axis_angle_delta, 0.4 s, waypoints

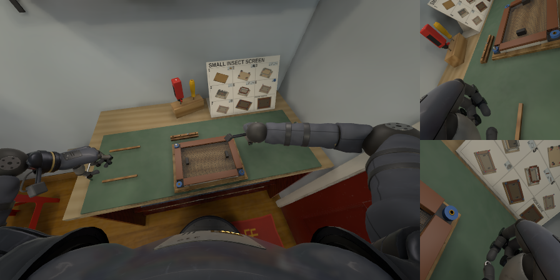R 526 -195 882, 1 -26 -97, 100 3 0, 0, tips 17 35 107, 19 55 109, 7 44 68, -10 41 61, -21 40 55. L 335 404 957, 0 0 -100, -74 67 0, 8, tips 17 -31 106, 18 -64 108, 6 -44 74, -10 -40 66, -22 -39 59. Base. Head 0 55. Camera 122 0 1456, 57 0 -82, 0 -100 0

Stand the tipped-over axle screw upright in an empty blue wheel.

right position: 1.6 4.1 0.5; rotation: 0.98 0.06 0.19 22.0; thumb: 0.1 0.3 -0.1; index: 0.0 -0.2 -0.2; middle: 0.0 0.0 0.0; ring: 0.0 0.0 0.0; little: 0.0 0.0 0.0
left rotation: -0.44 0.06 -0.90 0.1; gripper: 0.8; index: 0.0 0.0 0.0; middle: 0.0 0.0 0.0; ring: 0.0 0.0 -0.1; little: 0.0 0.0 0.0
base: 0.0 0.0 0.0
